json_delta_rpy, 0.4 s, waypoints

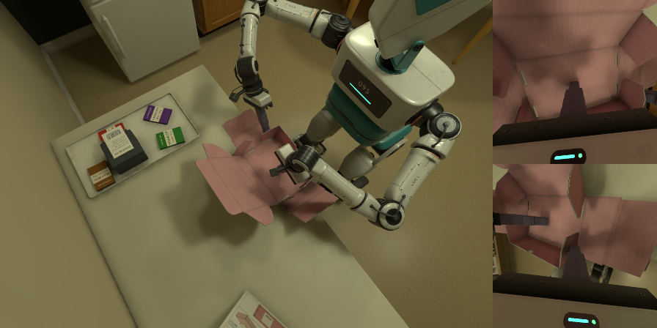R 413 -137 829, -1 52 -85, 0 -85 -52, 0. L 458 13 795, 1 -29 -96, 0 -96 29, 0. Base. Camera 794 265 1808, -22 -31 -92, -83 56 1

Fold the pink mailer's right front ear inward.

{"right": {"position": {"x": 1.6, "y": 44.2, "z": -13.8}, "rotation": {"roll": -4.8, "pitch": -0.6, "yaw": -0.1}}, "left": {"position": {"x": -1.2, "y": -0.3, "z": -11.8}, "rotation": {"roll": 0.1, "pitch": 0.7, "yaw": 0.0}}, "base": {"forward": 0.1, "left": 0.0, "turn_left": 0.0}}
